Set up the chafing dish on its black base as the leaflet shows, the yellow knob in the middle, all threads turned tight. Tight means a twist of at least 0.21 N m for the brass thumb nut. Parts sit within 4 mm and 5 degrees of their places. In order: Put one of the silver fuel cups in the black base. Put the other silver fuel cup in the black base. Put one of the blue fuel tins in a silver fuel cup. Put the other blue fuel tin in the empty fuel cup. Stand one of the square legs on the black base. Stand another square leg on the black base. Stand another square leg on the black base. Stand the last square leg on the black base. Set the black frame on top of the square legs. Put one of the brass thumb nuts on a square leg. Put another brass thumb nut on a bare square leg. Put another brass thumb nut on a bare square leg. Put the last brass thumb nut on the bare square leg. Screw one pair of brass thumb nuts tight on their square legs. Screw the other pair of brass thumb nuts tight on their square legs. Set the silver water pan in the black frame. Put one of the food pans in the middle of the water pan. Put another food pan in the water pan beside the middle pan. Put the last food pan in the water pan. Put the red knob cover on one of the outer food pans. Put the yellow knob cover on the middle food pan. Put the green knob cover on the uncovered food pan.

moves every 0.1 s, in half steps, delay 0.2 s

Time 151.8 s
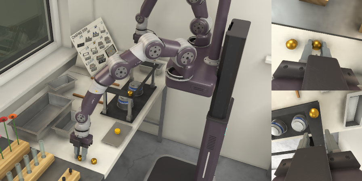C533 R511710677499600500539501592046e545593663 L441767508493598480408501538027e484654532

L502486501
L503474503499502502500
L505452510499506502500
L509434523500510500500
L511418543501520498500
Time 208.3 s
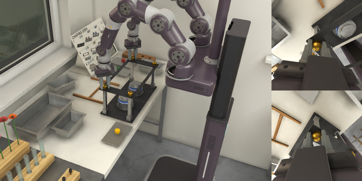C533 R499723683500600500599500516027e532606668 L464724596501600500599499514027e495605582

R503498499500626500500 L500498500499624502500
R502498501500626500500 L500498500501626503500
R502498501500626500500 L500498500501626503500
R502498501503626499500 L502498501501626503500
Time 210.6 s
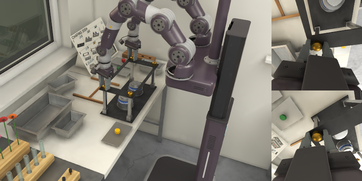C533 R500723683500600500581500441037e532606668 L464724597500600501580501440037e495605582

R502498501500374500500 L502498501500374500500
R503498499500376500500 L503498499500376500500
R503498499498376499500 L503498499502376501500
R503498499498374499500 L503498499502374501500
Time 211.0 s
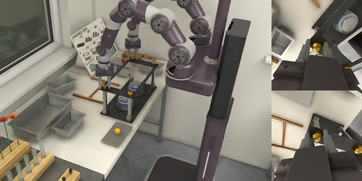C533 R499723683500600501593500537037e532606668 L464724597500600500593500536037e495605582

R503498499500374500500 L503500499503374499500
R503498499500376500500 L503500499501376498500
R501498498500376500500 L501498498501376498500
R500498500500376500500 L500498500502376501500
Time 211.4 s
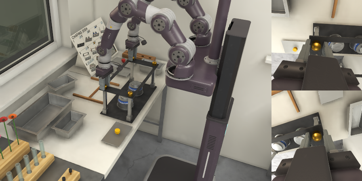C533 R500723683500600501529499596037e533606668 L464724597500600500530500595037e495605582

R502498501500374500500 L502498501502374501500
R503498499500374500500 L503498499501374498500
R503498499500374500500 L503498499501376498500
R503498499500376500500 L501498498502376501500
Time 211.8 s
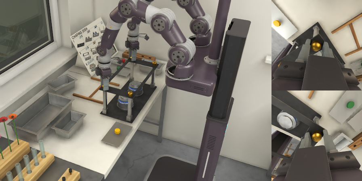C533 R499723683499600501443499582037e533605668 L464724597500600500444500583037e495605582

R503498499500376500500 L503498499502374501500
R503498499500376500500 L503498499500374500500
R501498498500374500500 L503498499500376500500
R500500500500374500500 L500498500500376500500
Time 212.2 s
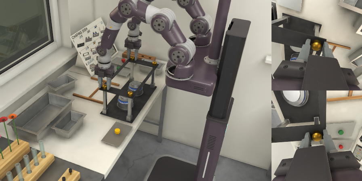C533 R499723683499600500402499519037e533605668 L464724596500600501402500519037e495605582

R503500499500392500482 L500498500502392501483
R503498499500474500500 L502498501500474500500
R503498499500566500500 L503498499500564500500
R502498501500614500500 L503498499500614500500
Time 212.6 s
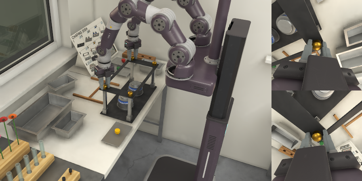C533 R499723683499600500415500447027e533606668 L463724597500600500414500448027e495605582

R502498501500624500500 L503498499499624502492
R503498499502626501500 L503498499499626502500
R503498499502626501500 L501498498499626502500
R501498498500626500500 L500498500499626502500
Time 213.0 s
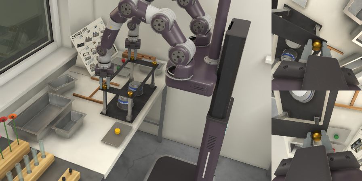C533 R499723683499600500404499529027e533606668 L464724597500600501405500530027e495605582

R500498500500626500500 L500498500499626502500
R500498500502624501500 L500498500499626502500
R502498501502624501500 L500498500499626502500
R502498501502624501500 L500498500499624502500
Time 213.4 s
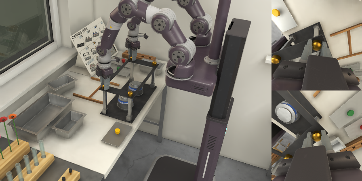C533 R499723683500600500453500588027e533606668 L464724596500600501454500589027e495605582

R502498501502626501500 L500498500499624502500
R502498501502626501500 L500498500499626502500
R502498501502626501500 L500498500499626502500
R502498501502626501500 L499498502499626502500
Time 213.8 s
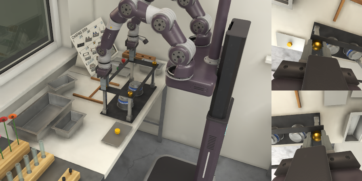C533 R499723683500600500540500592027e533606668 L464724596500600501540499592027e495605582

R502498501503620499500 L499498502499620502500
R502498501501592498500 L499498502499594502500
R502498501500500500500 L502498501500500500500
hold
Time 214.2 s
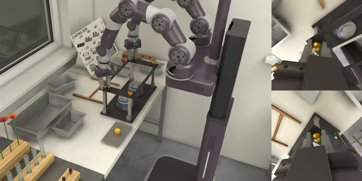C533 R499723683500600501595500531027e533606668 L464724596500600500596500530027e495605582

hold
hold
hold
L502498501500506500500
L503498499500548500500
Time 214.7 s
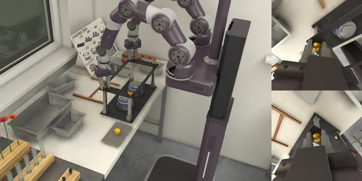C533 R499723683500600500593500538027e533606668 L464724596500600500593500537027e495605582

L503498499500596500500
L503498499500622500500
L503498499499620502500
R503498499500500500500 L503498499500494500500
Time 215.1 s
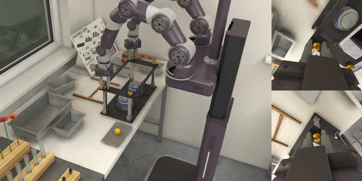C533 R499723683500600500593500538027e533606668 L464724596501600500599499484027e495605582

hold
hold
hold
hold
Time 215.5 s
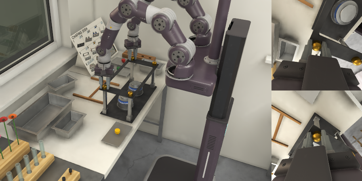C533 R499723683500600500592500538027e533606668 L464724596501600500599499486027e496605582

R503498499500512500500 L503498499500510500504
R503498499500524500500 L503498499500522500500
R502498501500528500500 L503498499500528500500
R502498501500526500500 L503498499500528500500
R503498499500522500500 L503498499500524500500
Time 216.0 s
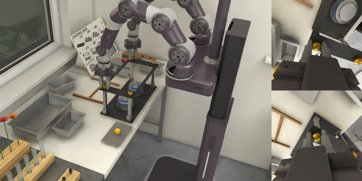C533 R499723683500600500596500529027e533606668 L464724596501600500597499477027e496605582

R503498499502518501500 L502498501500518500500
R503498499502512501500
R503498499500506500500
hold
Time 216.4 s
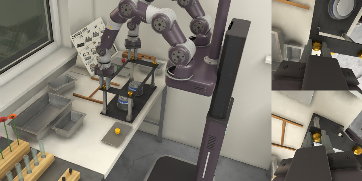C533 R499723683500600501599500516027e533606668 L464724596501600500593499464027e496606582

hold
R503498499500502500517 L503498499500502500517
hold
hold
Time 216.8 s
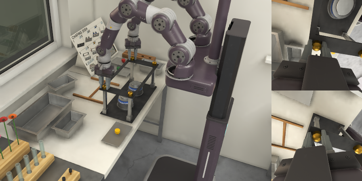C533 R499723683500600500599500515027e533606668 L464724596501600500593499463027e496606582

R500498500500500500500
hold
R503490499 L501486498
R503482499 L501470498
